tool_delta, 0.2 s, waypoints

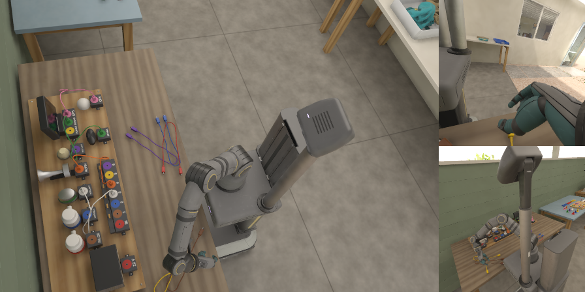R 212 1450 296, 21 84 50, 93 -1 -37, 16, tips 13 19 105, 13 59 105, 5 36 62. Base. Camera 1556, 15 87 47, 98 -17 0

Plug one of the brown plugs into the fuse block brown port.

R507441516508515491500t500500500i500500500m500500499 B500500500
